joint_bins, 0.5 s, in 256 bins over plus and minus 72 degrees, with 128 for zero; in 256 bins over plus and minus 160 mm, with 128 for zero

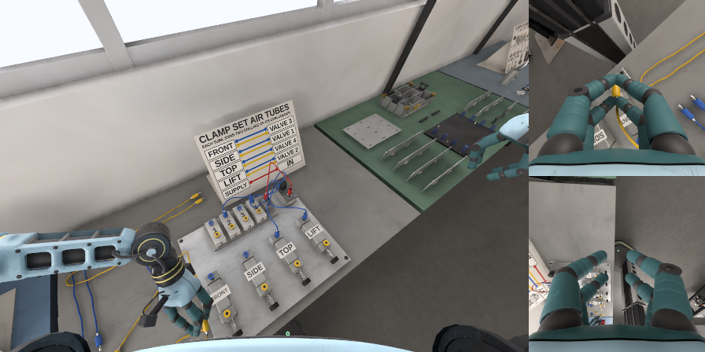R joints 101 75 -95 66 -83 101 -43, 444 -546 354, -8 12 -99, -83 -56 0, 25, tips 19 -20 131, 19 21 131, -19 20 131, -19 -21 131. L joints 63 67 -108 133 -87 65 136, 158 149 162, -54 -30 -78, 9 91 -41, 0, tips 19 3 132, 19 -7 133, -19 -8 132, -19 5 132. Torso joints 880. Base. Head -1 52. Camera 128 -2 733, 62 -1 -79, -1 -100 0

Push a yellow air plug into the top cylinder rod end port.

128 128 128 128 128 128 128 56 128 128 128 128 128 128 128 128 128 128 128 128 135 98 133 127 109 126 130 0 128 134 131 128 119 134 128 119 133 128 137 134 128 128 128 128 128 128
